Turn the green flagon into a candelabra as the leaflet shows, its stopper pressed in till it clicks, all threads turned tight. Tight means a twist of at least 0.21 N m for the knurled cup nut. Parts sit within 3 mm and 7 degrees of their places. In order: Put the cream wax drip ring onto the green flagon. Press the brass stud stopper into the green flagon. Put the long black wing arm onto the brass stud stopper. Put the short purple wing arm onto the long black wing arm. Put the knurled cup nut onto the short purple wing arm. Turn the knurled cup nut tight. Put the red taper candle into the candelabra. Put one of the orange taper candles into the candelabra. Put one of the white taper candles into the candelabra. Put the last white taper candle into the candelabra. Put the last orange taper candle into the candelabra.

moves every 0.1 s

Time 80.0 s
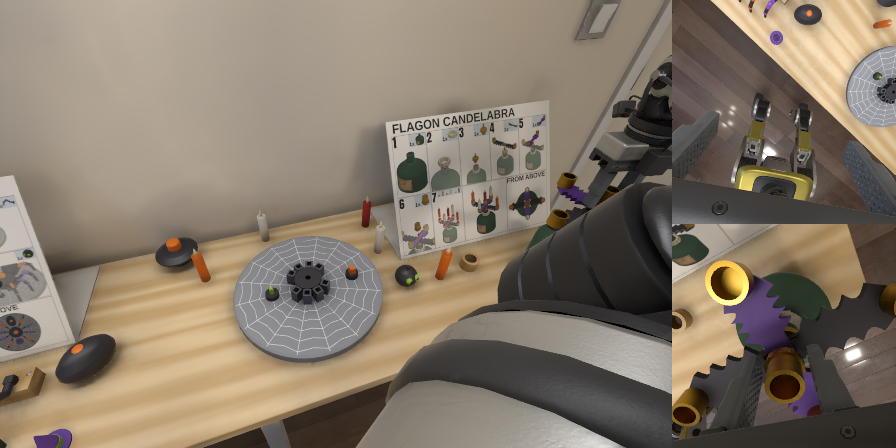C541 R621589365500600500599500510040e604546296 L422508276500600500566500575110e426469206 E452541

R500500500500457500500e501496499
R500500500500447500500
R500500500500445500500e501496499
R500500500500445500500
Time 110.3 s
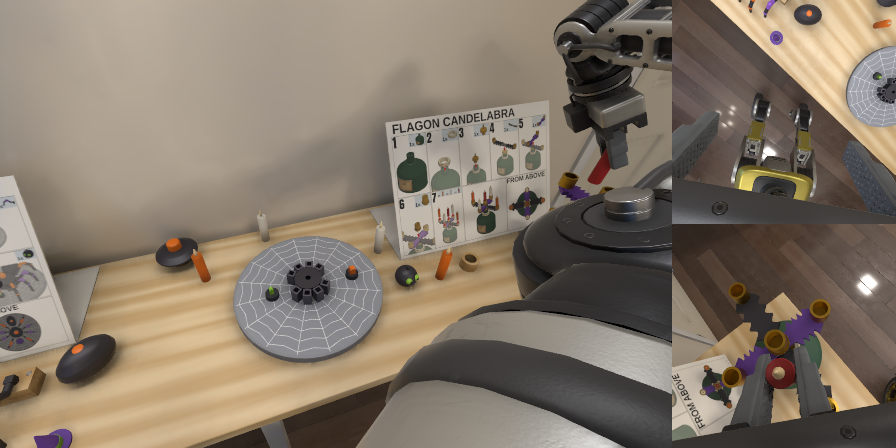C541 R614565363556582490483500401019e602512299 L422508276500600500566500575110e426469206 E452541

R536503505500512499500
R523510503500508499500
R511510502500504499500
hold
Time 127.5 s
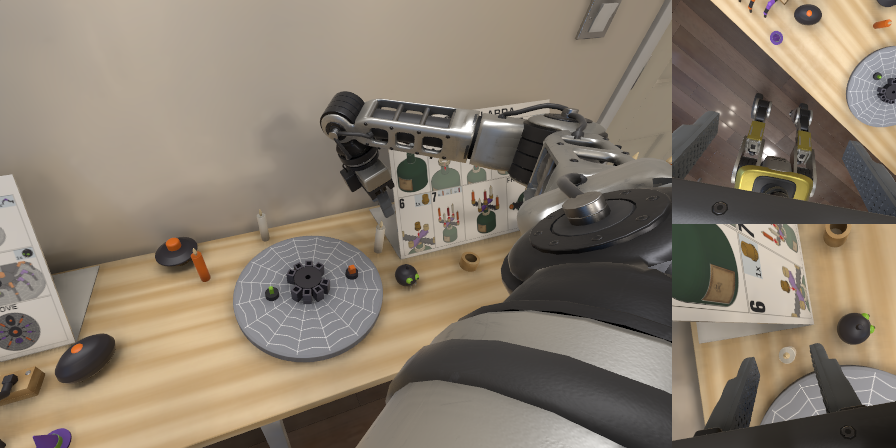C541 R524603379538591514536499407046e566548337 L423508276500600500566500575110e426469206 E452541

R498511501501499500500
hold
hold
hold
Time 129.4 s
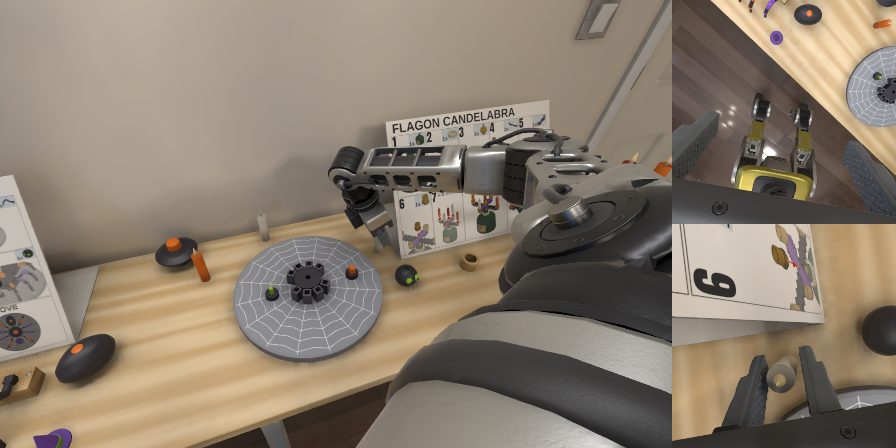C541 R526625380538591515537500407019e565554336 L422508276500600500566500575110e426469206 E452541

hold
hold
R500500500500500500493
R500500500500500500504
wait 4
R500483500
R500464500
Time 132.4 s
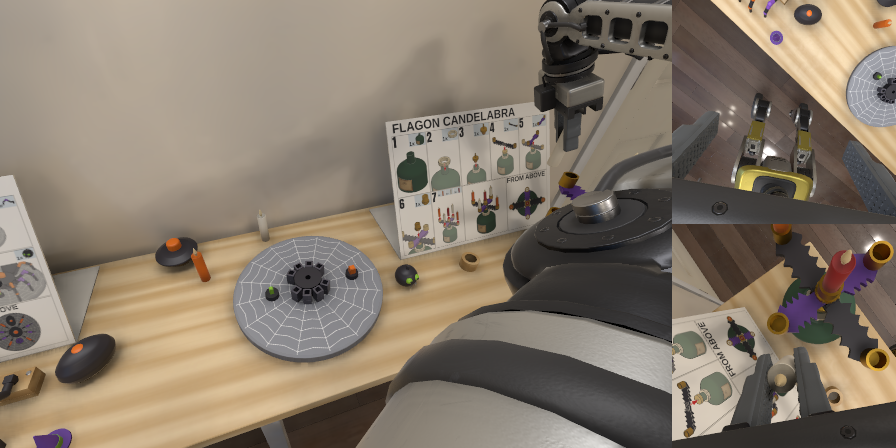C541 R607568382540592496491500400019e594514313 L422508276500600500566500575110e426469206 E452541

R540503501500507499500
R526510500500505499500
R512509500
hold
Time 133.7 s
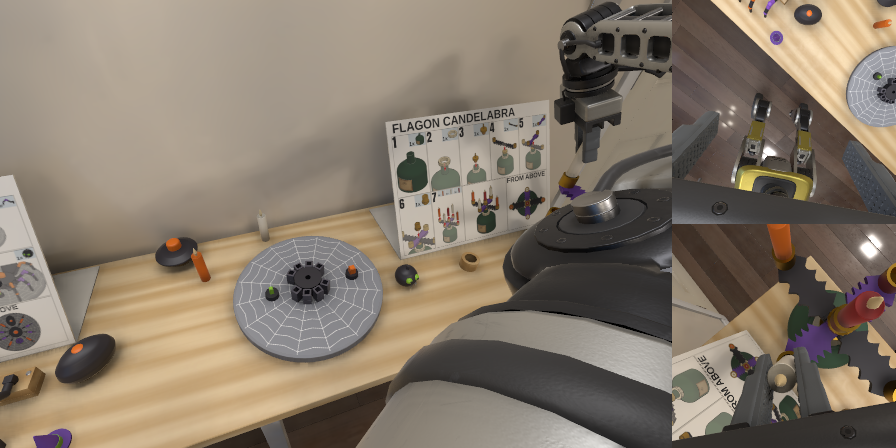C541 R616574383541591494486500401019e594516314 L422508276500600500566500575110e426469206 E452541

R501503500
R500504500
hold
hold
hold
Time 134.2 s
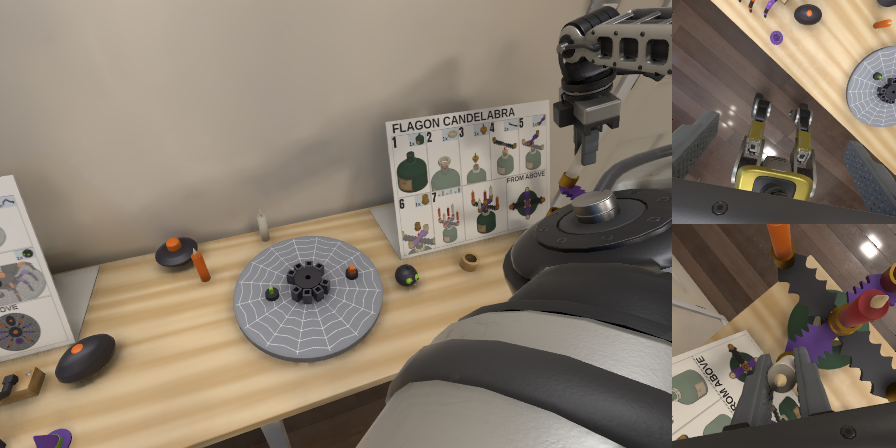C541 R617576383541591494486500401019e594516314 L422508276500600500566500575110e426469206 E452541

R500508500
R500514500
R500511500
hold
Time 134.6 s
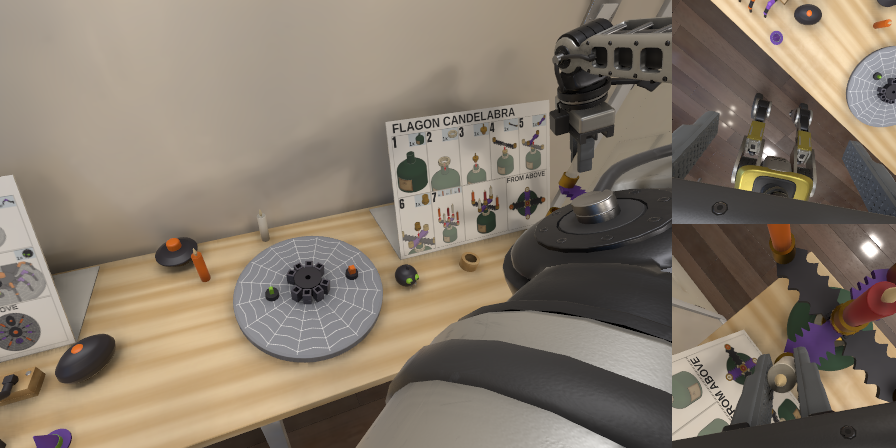C541 R617580383541591494486500401019e594517315 L422508276500600500566500575110e426469206 E452541

hold
hold
R500501500500500501517
hold
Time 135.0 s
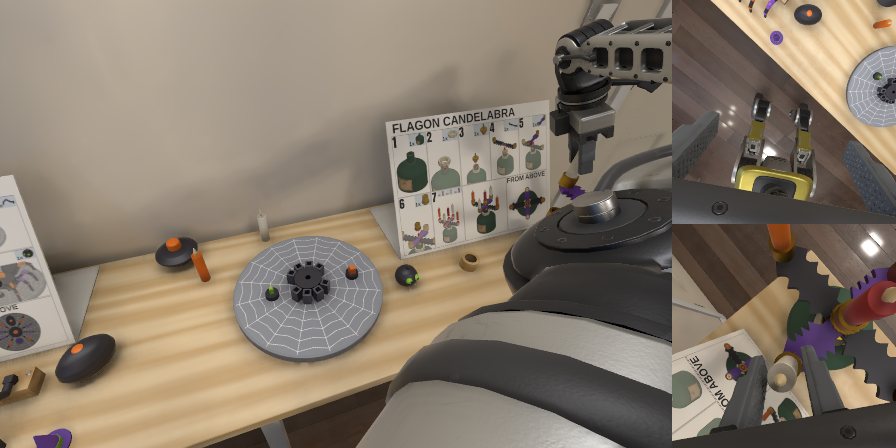C541 R617580383540592494486500401036e594517315 L422508276500600500566500575110e426469206 E452541

hold
hold
R500497500
R500482500e502500497
R498467500
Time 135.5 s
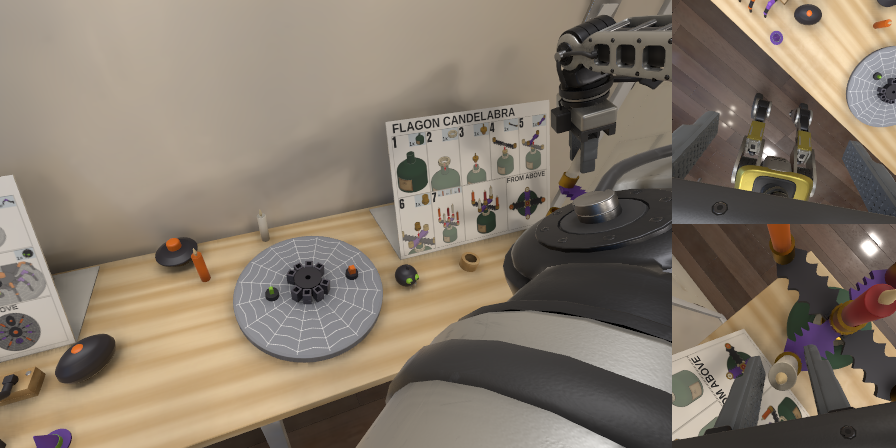C541 R616577383540592494486500401036e594517314 L422508276500600500566500575110e426469206 E452541

R486462500500498500500
R472467500500495499500
R458480502500489499500
R450492503500484500503
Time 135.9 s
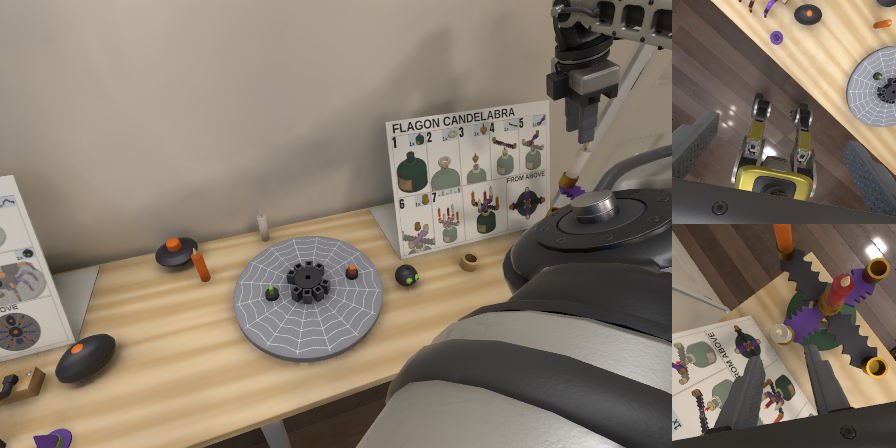C541 R605563383541591498495500400036e595513313 L422508276500600500566500575110e426469206 E452541

R447499503500482500500
R446501503500481500500
R446502503499481501500e496509509
R446502503499482501503e494513513
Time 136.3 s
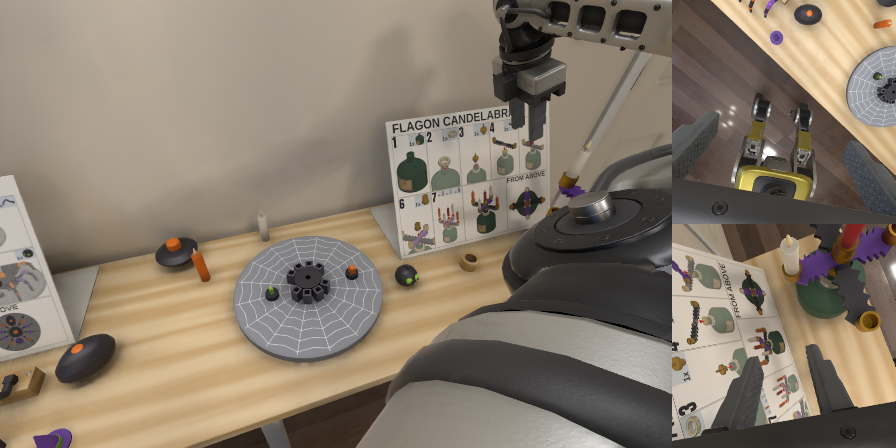C541 R582563384540591509523500403039e593515315 L422508276500600500566500575110e426469206 E452541

R445501503500482500500
R445501503500482500500
R446502503500482500500
R446502503500481500503
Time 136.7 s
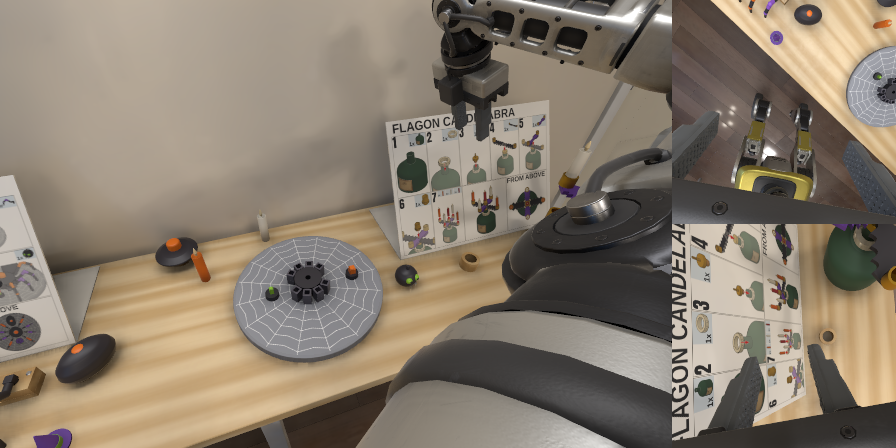C541 R558563385536591520549500413042e588522323 L422508276500600500566500575110e426469206 E452541

R446504503500481501500
R446506503500482501500
R446510502500482500500
R447513502500481500500
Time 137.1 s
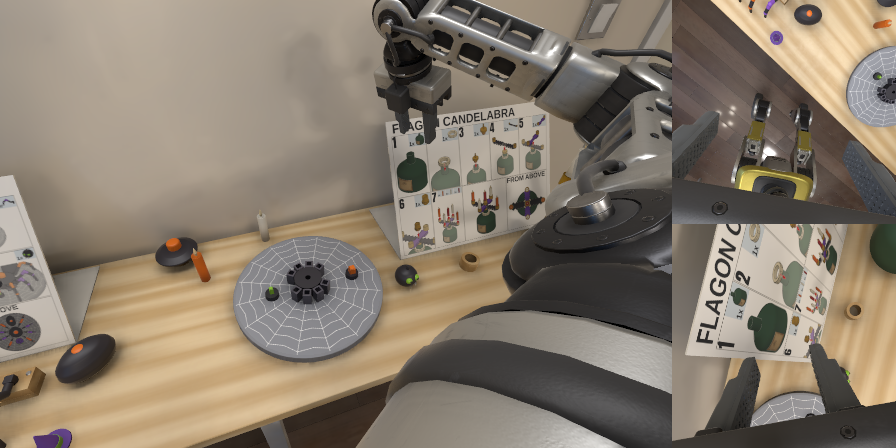C541 R534566386529591529571500430045e577535333 L422508276500600500566500575110e426469206 E452541

R448517502500481500500
R449520502500482500500
R449522502500482500500
R450523502500481500500
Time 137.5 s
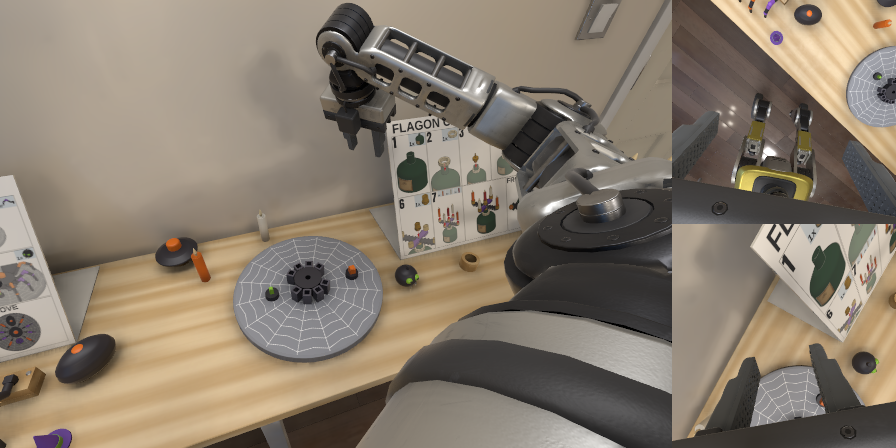C541 R511575387520591535588499452045e563546339 L422508276500600500566500575110e426469206 E452541

R451524502501481501500
R451524502501482501500
R451524501500482500500
R450524501500481500500
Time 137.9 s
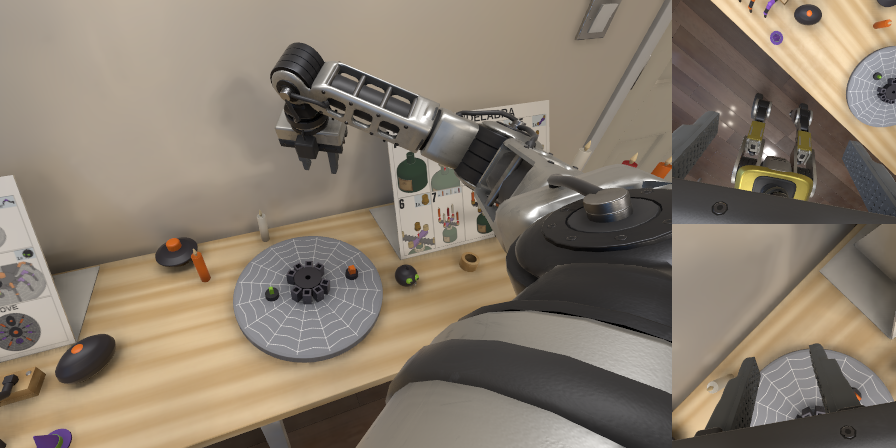C541 R489585387509591540598500479045e550553341 L422508276500600500566500575110e426469206 E452541

R450524501500481500500
R451525501500482501500
R452526501500482501500
R456527500500482500500
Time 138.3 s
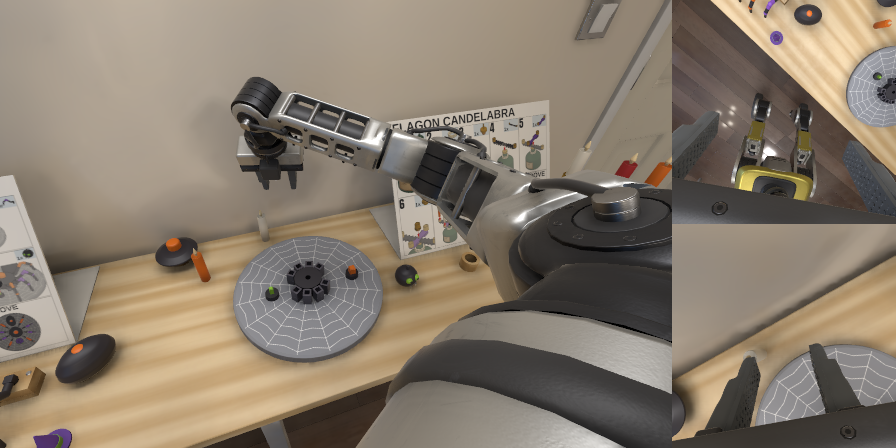C541 R468596388498592540600500507045e536558341 L422508276500600500566500575110e426469206 E452541

R466527500501485500500
R477524501501488501500
R490515501500493501500
R498505500
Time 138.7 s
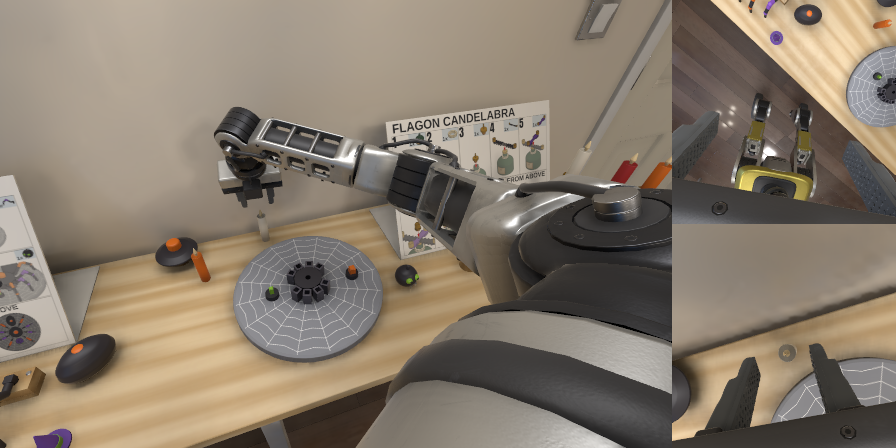C541 R457606388490591539597500524045e529561340 L422508276500600500566500575110e426469206 E452541

hold
hold
R500512501
R500526503
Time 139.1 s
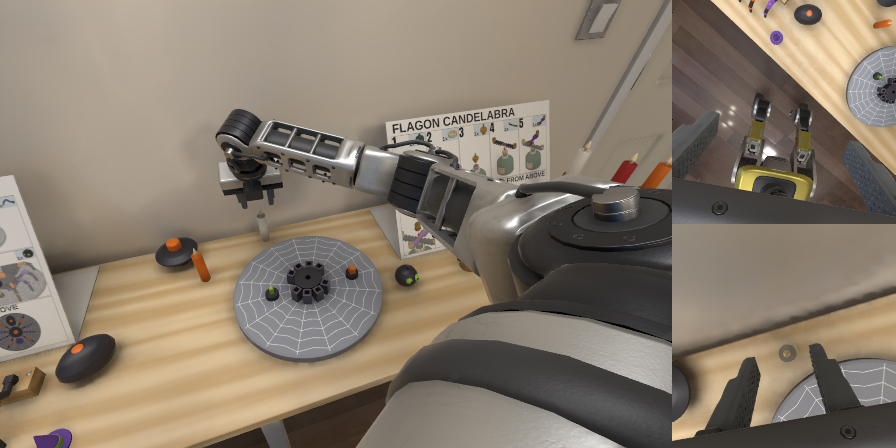C541 R457608388490591539597500525045e529562340 L422508276500600500566500575110e426469206 E452541

R500534504
R499534506500500500486
R499529505
R499522503
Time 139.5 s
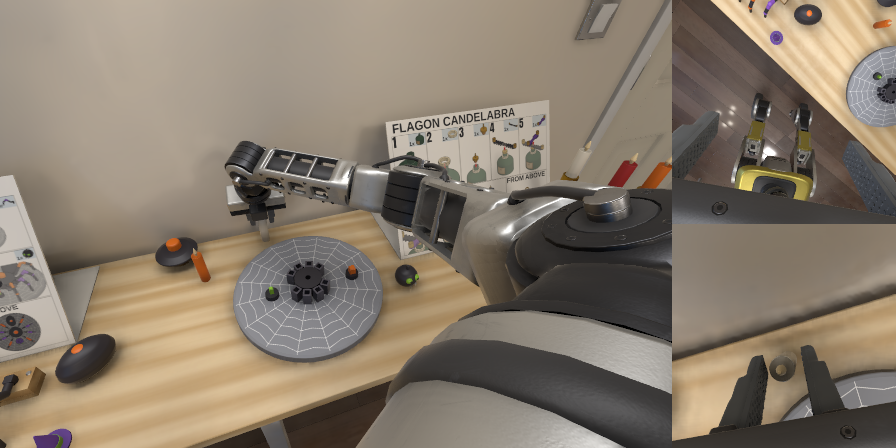C541 R457622390490592539597500525031e527566337 L422508276500600500566500575110e426469206 E452541

R499511502
R500503501
hold
R500500500500500500483
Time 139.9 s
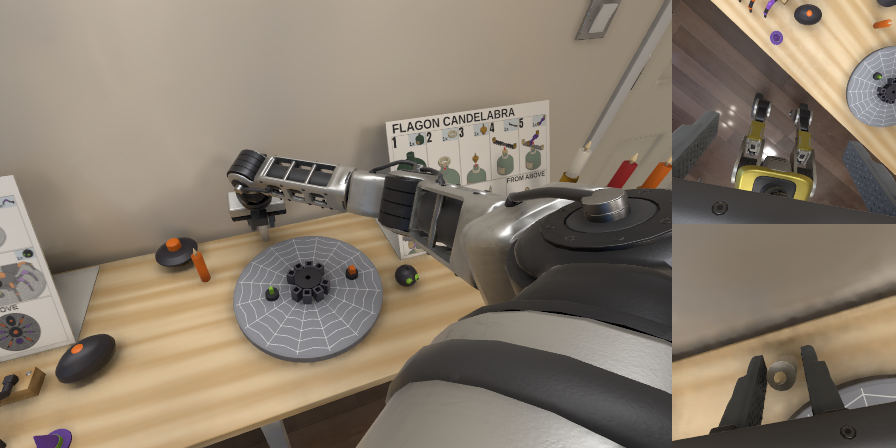C541 R456625390490591539597500525031e526567337 L422508276500600500566500575110e426469206 E452541

hold
hold
hold
R500500500500500500493
R500500500500500500504
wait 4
R500483500
R500466500
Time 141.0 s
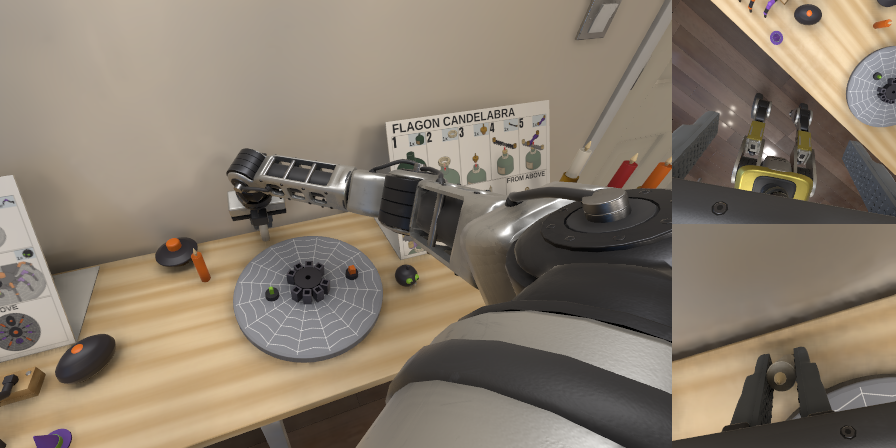C541 R456623390490591539597500525019e526566337 L422508276500600500566500575110e426469206 E452541

R502454500
R505451498500501500500e507486507
R517453496500507500500e513489506
R530460494500514500500e520489506
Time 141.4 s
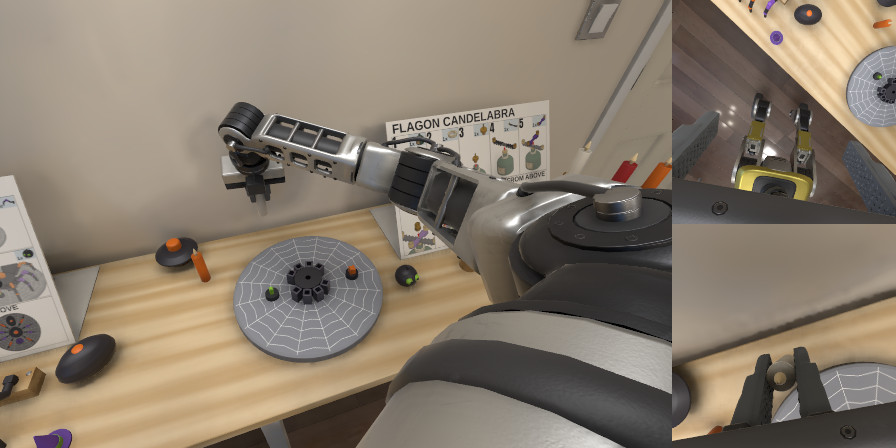C541 R460602389491591540598500520019e531560340 L422508276500600500566500575110e426469206 E452541

R541471492500519500500
R548480489499521500500
R553487488499523499500
R554490488499523499500
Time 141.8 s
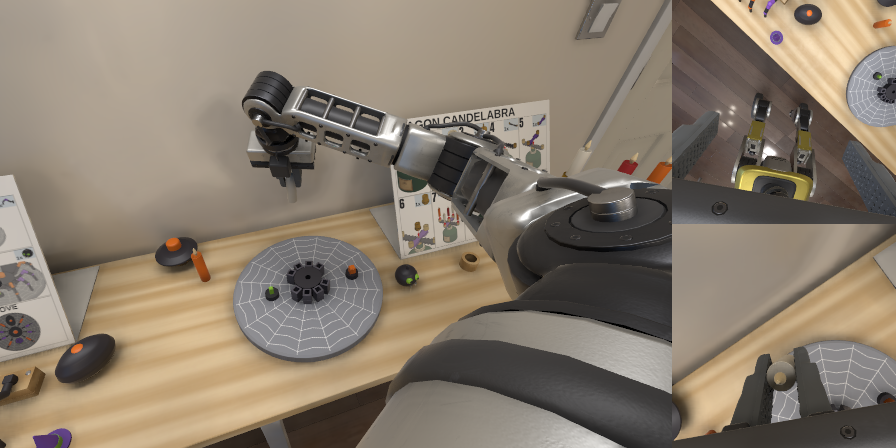C541 R480591385504591541600500490019e545556341 L422508276500600500566500575110e426469206 E452541

R553491487499523500500
R554491487499523500500
R554491487500523499500
R554490487500523499500
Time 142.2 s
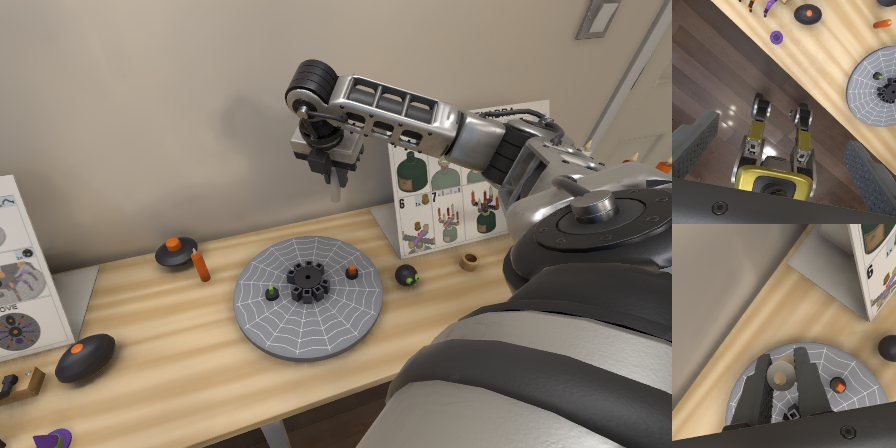C541 R503587380517591537591500457019e561550339 L422508276500600500566500575110e426469206 E452541

R553490487499523500500
R553491486499524500500
R553491486499524500500
R553490486499523500500
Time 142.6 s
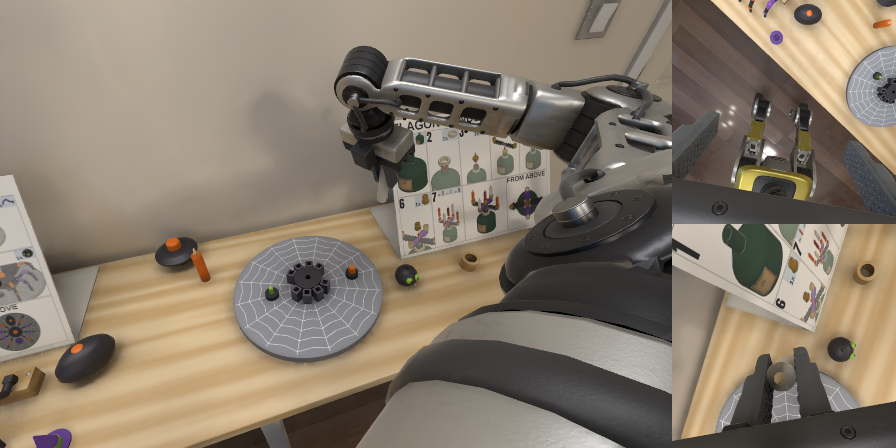C541 R526582374529591529570500429019e578537333 L422508276500600500566500575110e426469206 E452541

R553490486500523500500
R553490486500523500500
R552489486499522500500
R551489485499522500500
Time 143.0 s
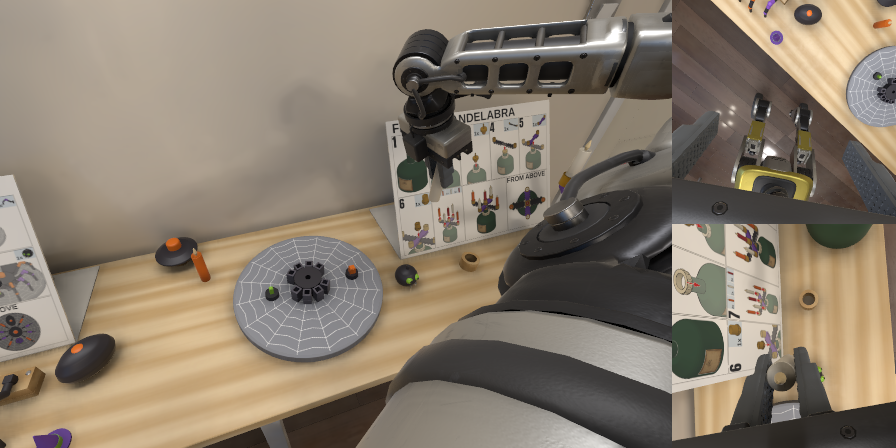C541 R549578368537591517543500409019e589515320 L422508276500600500566500575110e426469206 E452541

R551490486500523500500
R551490486500523500500
R551489486500522500500
R551490485500522500500
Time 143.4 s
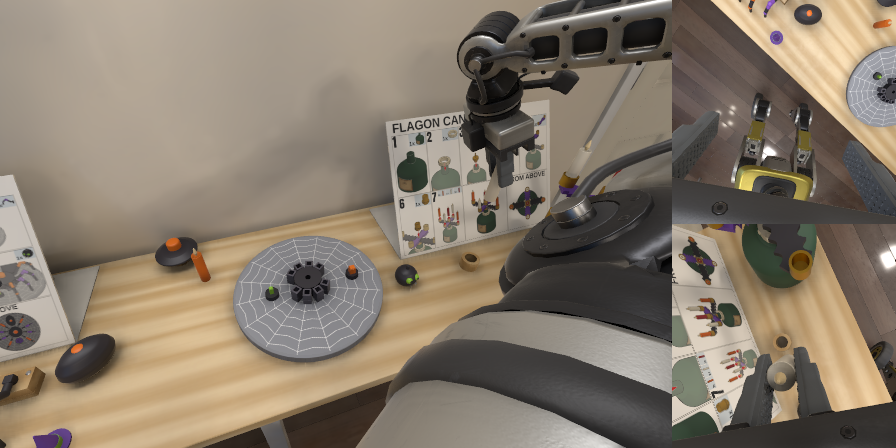C541 R572573362540592504509500400019e594503306 L422508276500600500566500575110e426469206 E452541

R551491485500522500500
R550492486500522499500
R550493486499523499500e505495482
R550493486499523500500e505498485
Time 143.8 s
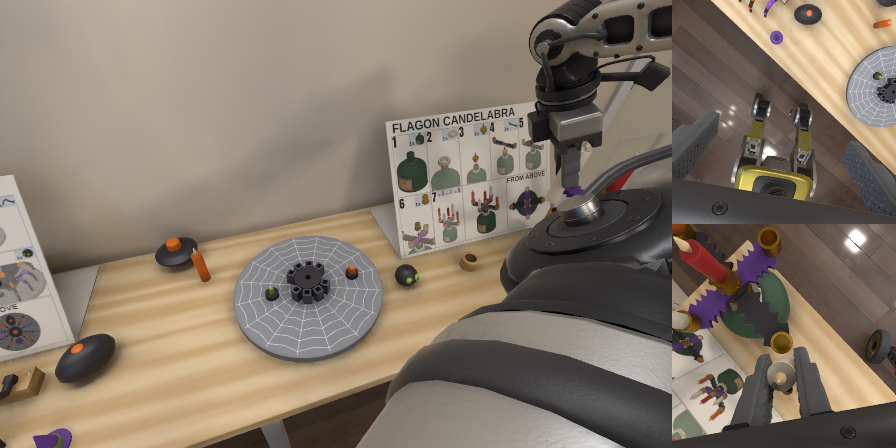C541 R594570355539591490475500403019e597498296 L422508276500600500566500575110e426469206 E452541

R550495485500522500500e504498487
R550496485500522499500e504500489
R549497486500522499500
R547499487500521500500
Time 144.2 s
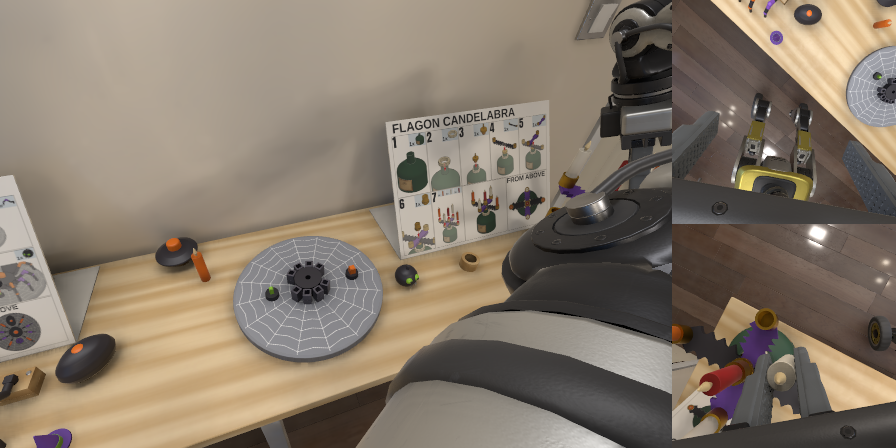C541 R616568349533591477444500417019e599499292 L422508276500600500566500575110e426469206 E452541

R536505490500517500500
R523511493500513499500
R511509497500507499500
hold
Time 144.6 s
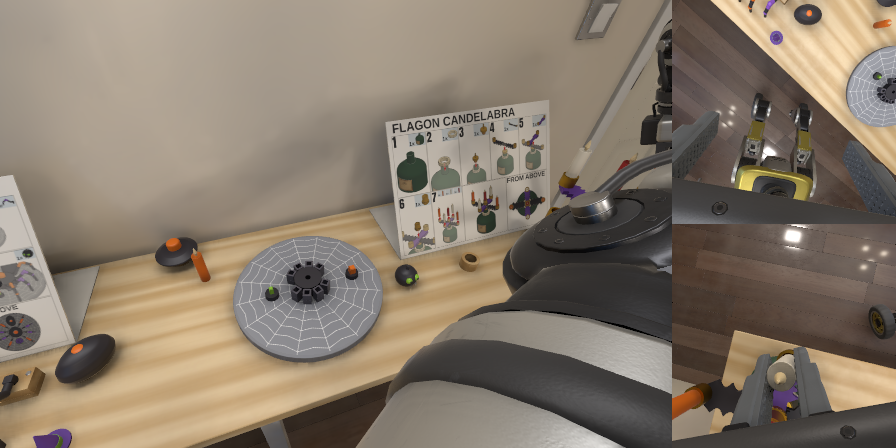C541 R627571346528591471428500430019e599501293 L422508276500600500566500575110e426469206 E452541

R500500500
hold
hold
R500504501
R499508502
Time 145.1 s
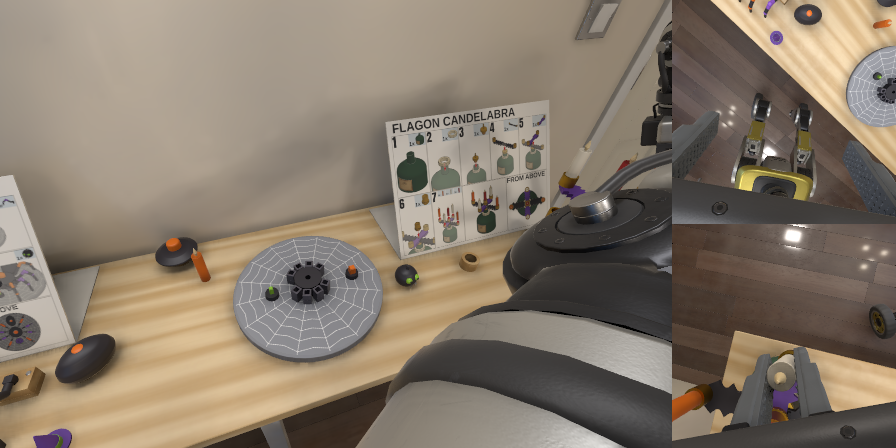C541 R628572346528591471428500430019e600501294 L422508276500600500566500575110e426469206 E452541

R499508501
R500505500
R501503499
R501502499
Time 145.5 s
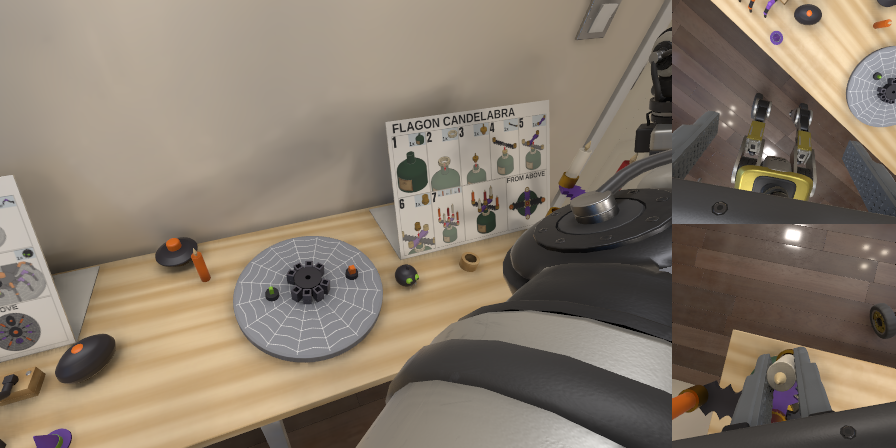C541 R628574346528591471428500430019e600502294 L422508276500600500566500575110e426469206 E452541

R500503500
R500503500
R500502500
hold
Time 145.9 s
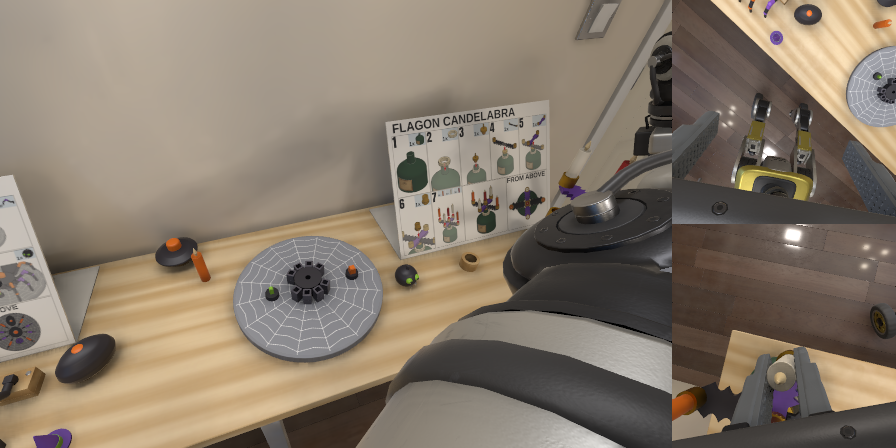C541 R628575346528591471428500430019e600503294 L422508276500600500566500575110e426469206 E452541

hold
R500508500
R500515500
R500511500
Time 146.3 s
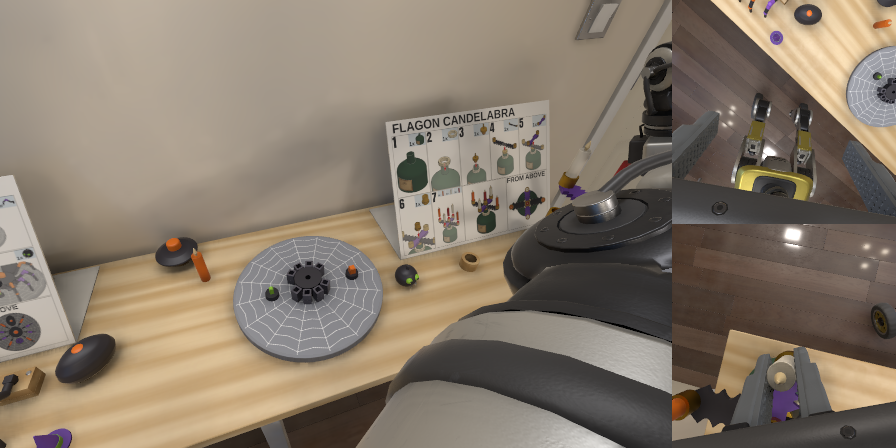C541 R628579346528591471428500430019e600504295 L422508276500600500566500575110e426469206 E452541

R500504500
R500501500500500500500
hold
R500501500500500500517
hold
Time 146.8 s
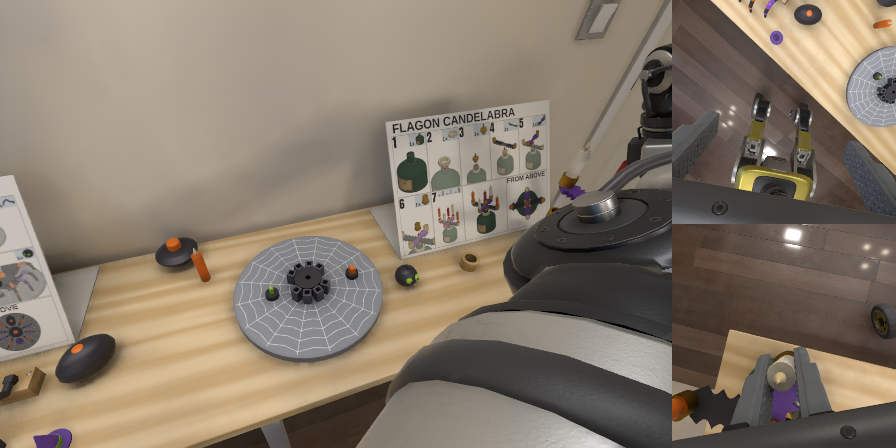C541 R628580346529591471428500430021e600504296 L422508276500600500566500575110e426469206 E452541

hold
hold
R500497500
R500482500
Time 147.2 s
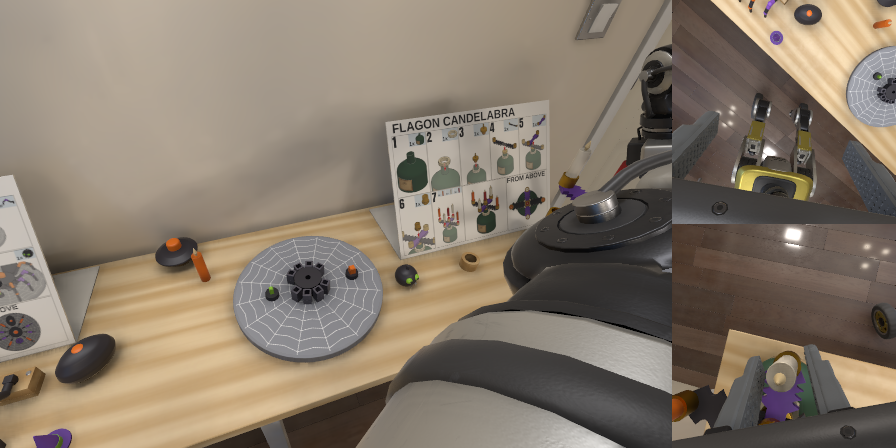C541 R628579346528591471428500430036e600504295 L422508276500600500566500575110e426469206 E452541

R499466500
R492457500e497487491
R482457501500499501500
R467474503501496502500
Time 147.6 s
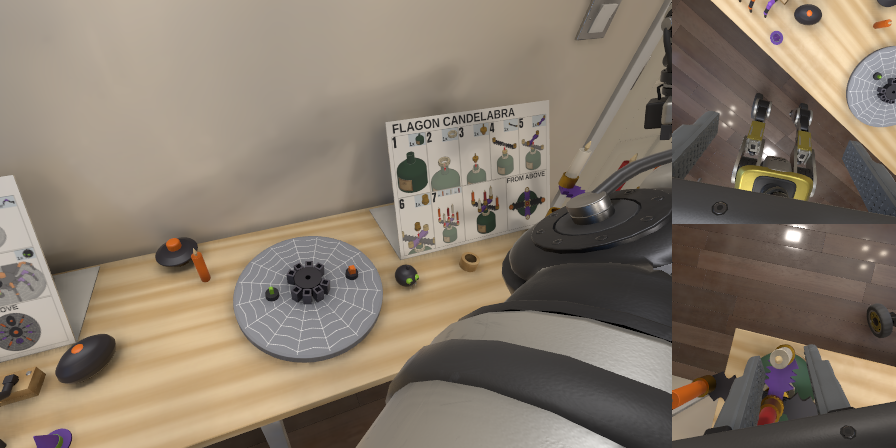C541 R624563346528592472429500430036e598498292 L422508276500600500566500575110e426469206 E452541

R453494504502494502503
R447506504502494502500
R446511504502494503500
R446513504502494503500
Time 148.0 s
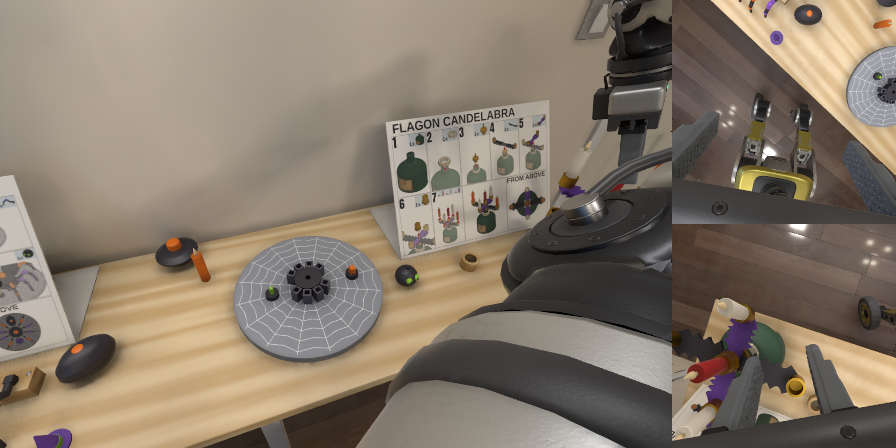C541 R602563348528593477436501423039e597495291 L422508276500600500566500575110e426469206 E452541

R446513504502494503500
R446513504502494503500
R446513504501494503503e498510519
R446512504501494504500
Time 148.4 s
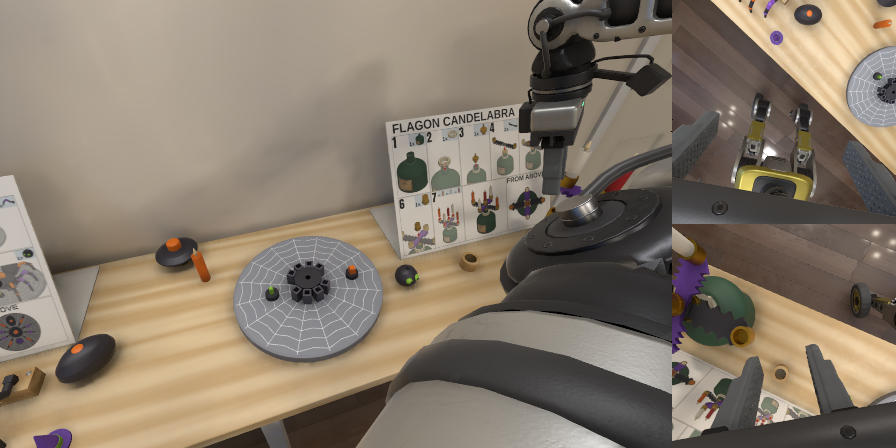C541 R578568349526595482443500418040e596497297 L422508276500600500566500575110e426469206 E452541

R446512504502494504503
R446512503502494503500
R446513504502494503500
R447513504501494503500
